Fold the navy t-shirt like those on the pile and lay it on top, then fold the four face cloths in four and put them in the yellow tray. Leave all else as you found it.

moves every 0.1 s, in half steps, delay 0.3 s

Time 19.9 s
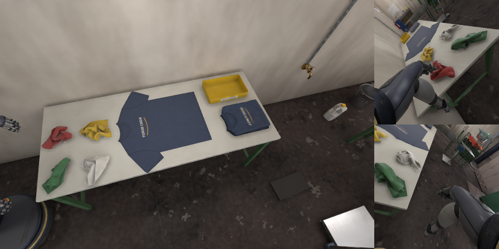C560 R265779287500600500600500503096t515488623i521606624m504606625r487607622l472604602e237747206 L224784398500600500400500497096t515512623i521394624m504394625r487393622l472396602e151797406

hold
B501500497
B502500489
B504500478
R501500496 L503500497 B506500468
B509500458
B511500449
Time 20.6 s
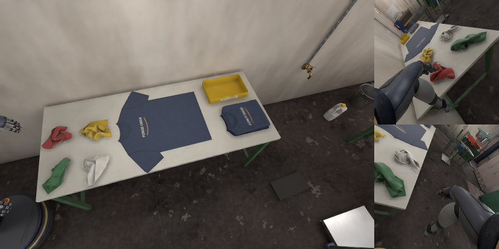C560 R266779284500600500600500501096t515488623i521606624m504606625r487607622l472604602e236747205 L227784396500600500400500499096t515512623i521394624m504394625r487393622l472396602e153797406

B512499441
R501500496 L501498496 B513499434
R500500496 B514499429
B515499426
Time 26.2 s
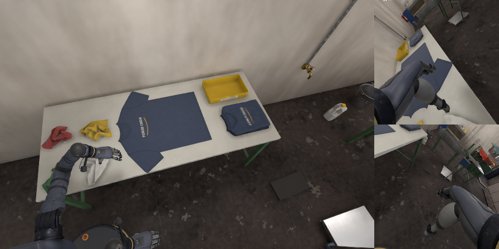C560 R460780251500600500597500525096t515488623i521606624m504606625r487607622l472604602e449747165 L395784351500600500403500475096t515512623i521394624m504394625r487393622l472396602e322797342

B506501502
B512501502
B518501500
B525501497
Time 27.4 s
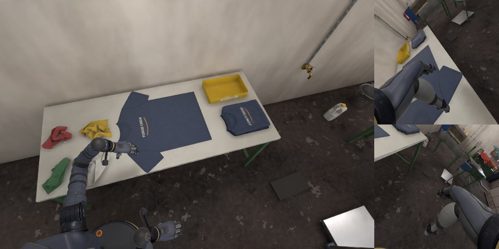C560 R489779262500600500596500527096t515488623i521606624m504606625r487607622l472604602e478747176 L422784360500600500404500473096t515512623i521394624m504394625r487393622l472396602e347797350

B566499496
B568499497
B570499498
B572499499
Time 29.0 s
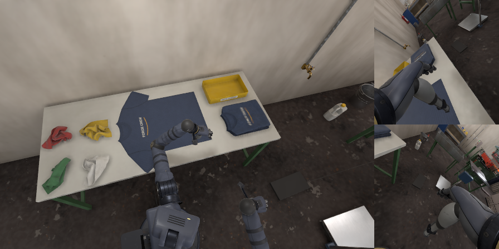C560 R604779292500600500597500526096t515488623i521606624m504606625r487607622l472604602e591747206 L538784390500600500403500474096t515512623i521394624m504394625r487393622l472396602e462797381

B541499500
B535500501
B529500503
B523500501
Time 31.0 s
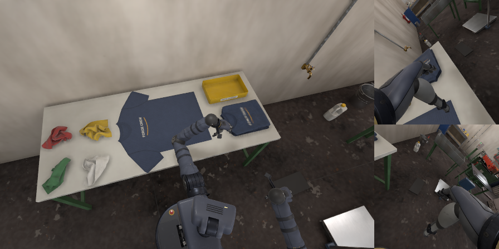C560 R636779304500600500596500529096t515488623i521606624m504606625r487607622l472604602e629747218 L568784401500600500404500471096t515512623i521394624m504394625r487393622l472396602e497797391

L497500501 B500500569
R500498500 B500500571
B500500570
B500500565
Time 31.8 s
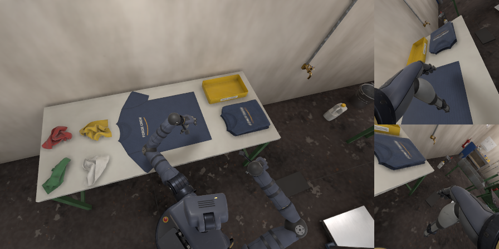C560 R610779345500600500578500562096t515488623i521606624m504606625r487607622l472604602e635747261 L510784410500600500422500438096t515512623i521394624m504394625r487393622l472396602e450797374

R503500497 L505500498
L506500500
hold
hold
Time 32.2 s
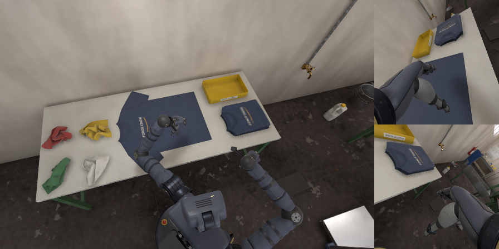C560 R602779353500600500572500569096t515488623i521606624m504606625r487607622l472604602e634747274 L497784408500600500428500431096t515512623i521394624m504394625r487393622l472396602e438797366

hold
hold
hold
hold
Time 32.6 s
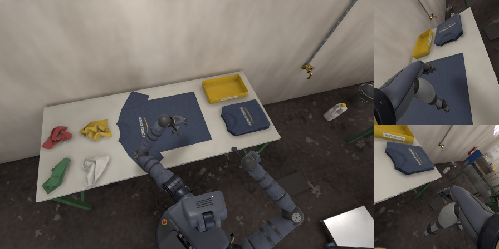C560 R602779352500600500573500569096t515488623i521606624m504606625r487607622l472604602e635747273 L498784408500600500427500431096t515512623i521394624m504394625r487393622l472396602e438797366

B500500504
B500500512
B500500522
R497500501 B500500531
L496500499 B500500539
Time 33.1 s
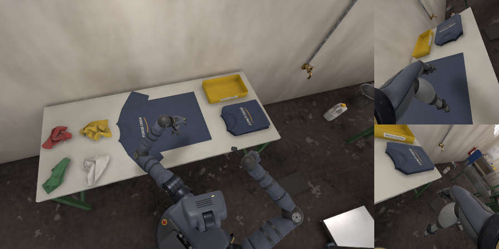C560 R602779353500600500572500569096t515488623i521606624m504606625r487607622l472604602e635747274 L497784408500600500428500431096t515512623i521394624m504394625r487393622l472396602e438797366

B500500547
L498500499 B500500554
R498498499 B500500560
B500500566
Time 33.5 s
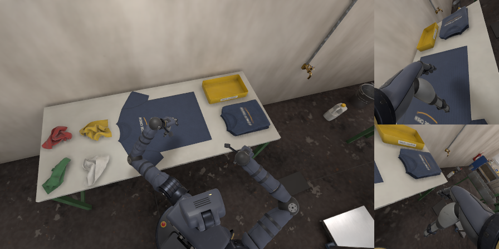C560 R591779361500600500565500576096t515488623i521606624m504606625r487607622l472604602e633747284 L481784405500600500435500424096t515512623i521394624m504394625r487393622l472396602e428797358

L498500499 B500500571
R498500499 B500500575
B500500578
R500500500 B500500580
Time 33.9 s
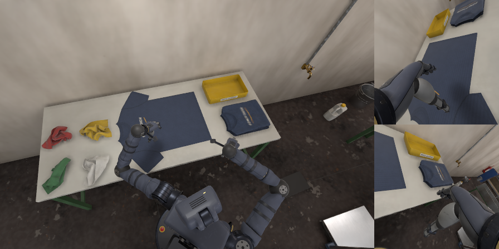C560 R570779373500600500549500587096t515488623i521606624m504606625r487607622l472604602e626747304 L454784395500600500451500413096t515512623i521394624m504394625r487393622l472396602e411797340

B500500581
B500500580
L501498498 B500500579
B500500577
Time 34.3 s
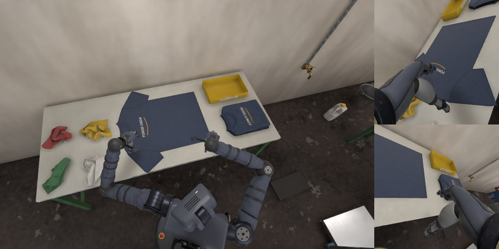C560 R541779382500600500527500596096t515488623i521606624m504606625r487607622l472604602e611747328 L422784376500600500473500404096t515512623i521394624m504394625r487393622l472396602e395797313

B500500574
B500500569
B500500563
B500500557
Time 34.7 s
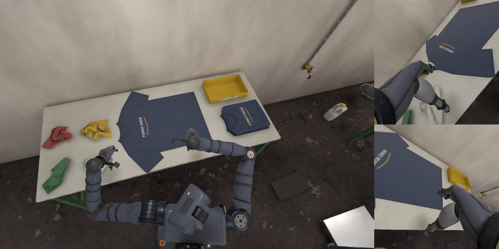C560 R510779384500600500503500600096t515488623i521606624m504606625r487607622l472604602e591747349 L397784350500600500497500400096t515512623i521394624m504394625r487393622l472396602e385797282

B500500551
L501500503 B501500543
R502500501 B501500535
B500500526
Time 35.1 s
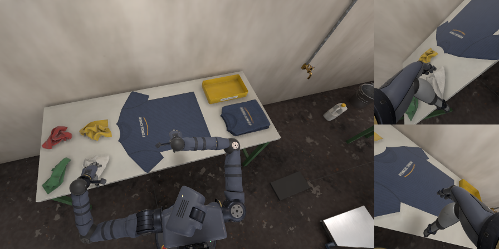C560 R486779380500600500484500599096t515488623i521606624m504606625r487607622l472604602e572747361 L381784325500600500516500401096t515512623i521394624m504394625r487393622l472396602e383797255

R504500501 B500500518
L504498501 B500500508
B504500502
B515500499
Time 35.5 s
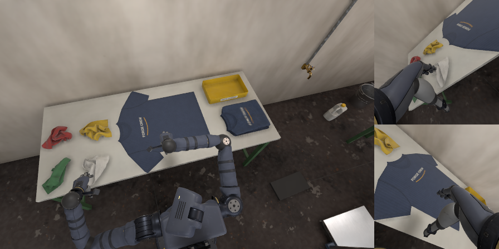C560 R474779377500600500475500597096t515488623i521606624m504606625r487607622l472604602e560747367 L375784312500600500525500403096t515512623i521394624m504394625r487393622l472396602e384797240

B530500499
B542500500
R498506510 B551500500
B557500500
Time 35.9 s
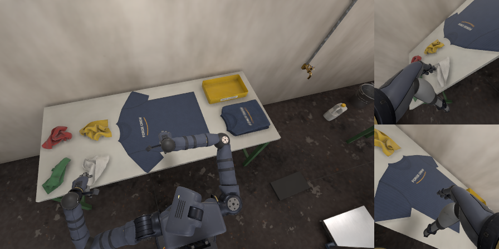C560 R473779379500600501474499597096t515488623i521606624m504606625r487607622l472604602e558747370 L374783314500600501526501403096t515512623i521394624m504394625r487393622l472396602e383797241

B560500500
B559500501
B554500500
B545500500
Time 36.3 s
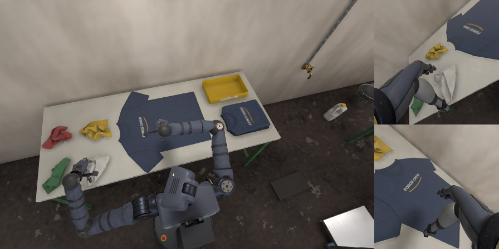C560 R467779403500600500474500597096t515488623i521606624m504606625r487607622l472604602e552747391 L368784337500600500526500403096t515512623i521394624m504394625r487393622l472396602e378797261

B533500500
B520500500
hold
hold
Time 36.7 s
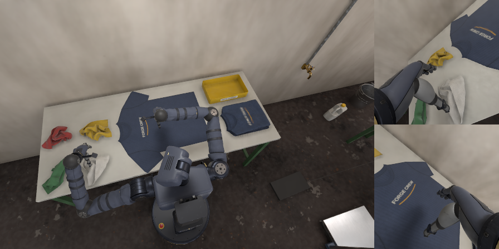C560 R461780425500600499474501597096t515488623i521606624m504606625r487607622l472604602e546747413 L362784359500600500526500403096t515512623i521394624m504394625r487393622l472396602e371797284

B500500500
R500492500e500494500 L500492500e500494500
R500482504e500480500 L499480504e500478500
R501464503e500464500 L501464503e500464500
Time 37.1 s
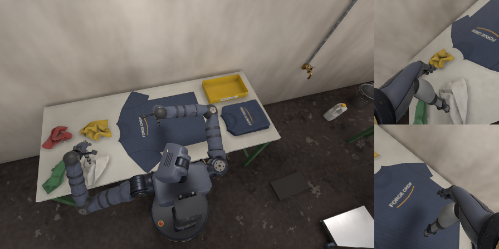C560 R460779427500600500474500596096t515488623i521606624m504606625r487607622l472604602e545747418 L361784361500600500526500403096t515512623i521394624m504394625r487393622l472396602e370797289

R501450496e500454500 L503452497e497454501
R501448496e499454497 L501448496e497452501
R500456500e500458500 L500456500e497456501
R499468502e500464500 L499466502e503464499
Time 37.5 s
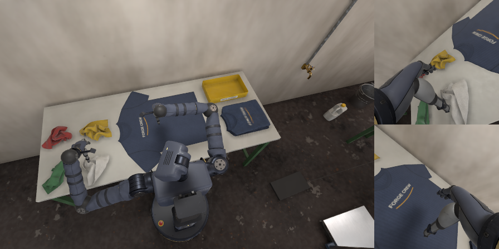C560 R460773428500600500474500597096t515488623i521606624m504606625r487607622l472604602e545743418 L361778362500600500526500404096t515512623i521394624m504394625r487393622l472396602e370792289

R499482502e501474503 L500482500e505478498
hold
L500500500
hold
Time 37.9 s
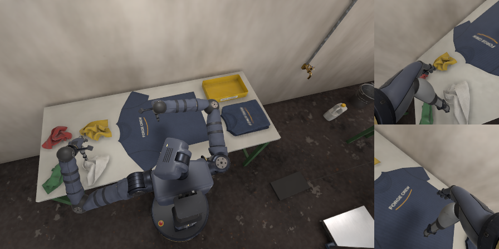C560 R460765427500600500474500596096t515488623i521606624m504606625r487607622l472604602e545733418 L361769362500600500526500404096t515512623i521394624m504394625r487393622l472396602e370783289

hold
R504498500t500501500i500499500m500499500r500499500 L502498501t500499500i500501500m500501500r500501500
R519500501t500503501i500498501l500499500 L507498505t500497501i500502501l500501500
R535504505t500509503i500495502m500497501r500497500l500498501 L515502512t500490503i500505502m500503501r500504500l500502501
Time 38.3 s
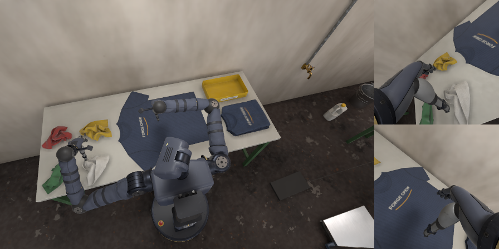C560 R460765428500600500474500597096t515488623i521606624m504606625r487607622l472604602e545732418 L361769362500600500526500403096t515512623i521394624m504394625r487393622l472396602e370782289

R555510508t500502501i500498501m500497500l500498501 L522504521t500498501i500502501m500503500r500503500l500502501
R572512512t500503501i500496501m500496500r500496500 L526506527t500498501i500504501m500504500r500504500
R582518514i500498500m500496500r500497500l500498501 L532512529i500502500m500504500r500503500l500502501
R587522514t500506501i500499500m500499500r500495500l500496502 L534516530t500494501i500501500m500501500r500504500l500504502
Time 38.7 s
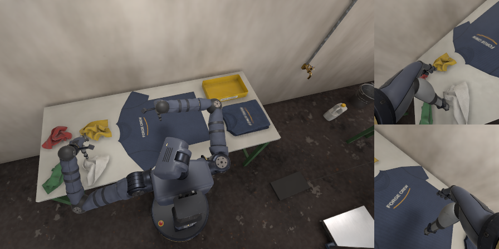C560 R465765428500600500474500597095t515493625i521603625m504604626r488604622l472603603e549732419 L363769364500600500526500403095t515506625i521397625m504396626r488396622l472397603e370781289

R587526514t500501500i500499500m500497500r500497500l500501500 L533520532t500498500i500501500m500503500l500499500
R585528513t500502499i500496499m500496499r500495500l500497502 L530524533t500498500i500504500m500504500r500505500l500503502
R583534512t500501499m500496500r500495500l500495502 L531528531500498500500t500499499m500504500r500505500l501505502
R580536513500498500500t500502499m500495500r500495500l501493504 L532532529t500498500m500504500r500505500l501507504
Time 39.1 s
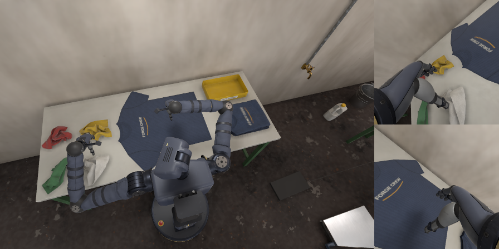C560 R483770431500600500474500597089t515497625i521600626m504601626r488600622l472600605e566737419 L370772370500600500526500403089t515504625i521400626m504399626r488400622l472400604e369779289

R577538512t500504500i500495500m500495500r500495500l500498501 L532534529t500497500i500503500m500504500r500505500l500502501
R573540511t500505500i500493500m500495500r500495500l500496502 L530536528t500497500m500504500r500505500l500504502
R570542512t500505500m500495500r500495500l500495502 L528538528i500503500m500505500r500505500l500504502
R569544511t500505500i500494500m500495500r500495500 L528540528t500494500i500506500m500505500r500505500l500504502
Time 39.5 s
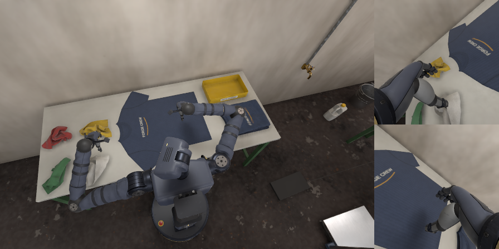C560 R501777434499600500473499596082t515498624i521595625m504595625r488594622l472595607e586743415 L377779377500600499527499404082t515502625i521405626m504404626r488406622l472405607e368776290

R565546510t500505500i500496500m500495500r500495500l501496501 L531542527t500492500i500508500m500505500r500505500l500504501
R563548509t500505500i500494500m500495500r500495500l500494500 L529544526t500490500i500509500m500505500r500505500l500506501
R561548508t500505500m500495500r500496500l500495500 L529546526t500497500i500502500m500505500r500505500l500504500
R557550509t500504500i500495500m500495500r500495500l500495500 L529546524t500498500i500503500m500505500r500505500l500500499
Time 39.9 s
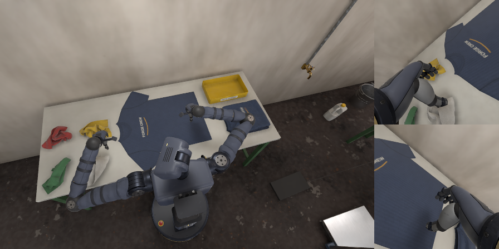C560 R517787437500600500473500596069t515504624i521587625m504589625r488588622l472590609e602750407 L383788384500600499527499404072t515497625i521410626m504410626r488412622l472409609e367772290

R554550510t500504500m500495500l500497500 L528546523502498501500t500498500i500503500m500505500r500504500l499497498
R552552509500498500500t500505500m500496500 L527548525i500503500m500505500
R549556506t500505500i500497500m500499500 L525552524i500504500e498388540
R547562507t501513499i500493500m500497500 L526560523t500497500l499497498
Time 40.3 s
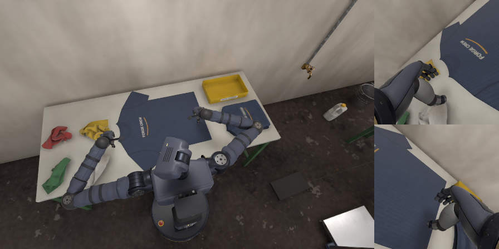C560 R530798438500600500473500596057t515510624i521581625m504583625r488582622l472583609e614755396 L390798389500600499527499404060t515491625i521416626m504416626r488418622l474418611e365764292

R544568508t500502500i500499500m500499500 L526568523t500499499i500501499l499492498
R540574507t500498500i500502500 L526572521t500491499i500504499m500503499
R535572505 L524572520t500499500i500501500m500501500l499500498
R528564504 L521566517i500499500l500505500
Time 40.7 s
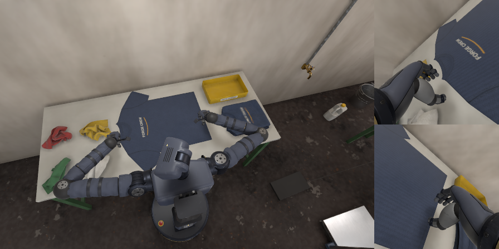C560 R540811440500600500472500596044t516519624i521576625m504579625r488580622l472582609e622759387 L395810394499600499528500404052t515488625i521421626m504420626r488420622l473417611e365741300

R521550501 L517552513i500498500m500499500l499503500
R515536501 L510536508t500501500l500502500
R508518501 L505518504
R503506499 L502506501
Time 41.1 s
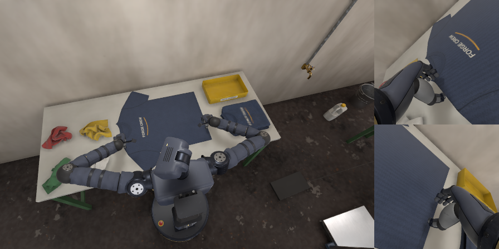C560 R547826441500600500472500596050t515515624i521579625m504579625r488580622l472582609e625761381 L400826398500600499528500404049t515485625i521421625m504421625r488420622l472416609e365736317

hold
hold
hold
R498504499 L500504500
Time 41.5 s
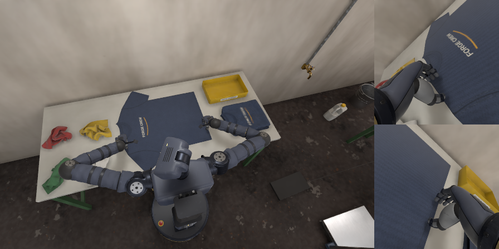C560 R549829441500600500472500596050t515514624i521579625m504579625r488580622l472582609e626762380 L401829399500600500528500404050t515486625i521421625m504421625r488420622l472418610e365737322

R498508499 L500508500
R497510501 L502510501e502496511
R497510501 L502510501e503492514
R498512499 L502512501e503498514
R498512499 L502512501e502498511
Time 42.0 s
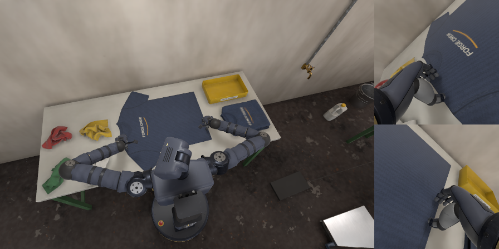C560 R549830441500600500472500596050t515514624i521579625m504579625r488580622l472582609e625763380 L401830399500600500528500404050t515486625i521421625m504421625r488420622l472418610e365738322

R498510499 L502510501e502496511
R498510499 L500510500e501496509
R496510499 L500510500e501498509
R498508499 L502508501e500496506
